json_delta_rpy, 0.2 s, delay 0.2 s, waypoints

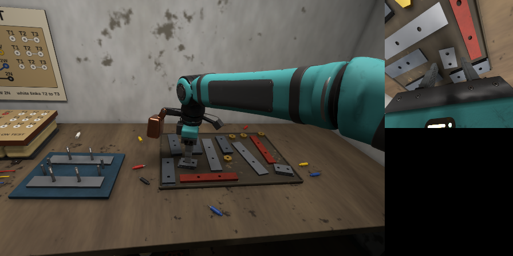R 603 449 59, 0 0 -100, -100 0 0, 56. Camera 53 405 465, 87 6 -48, 11 -99 7

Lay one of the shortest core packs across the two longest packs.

{"arm": {"position": {"x": 0.8, "y": -0.4, "z": -7.5}}}
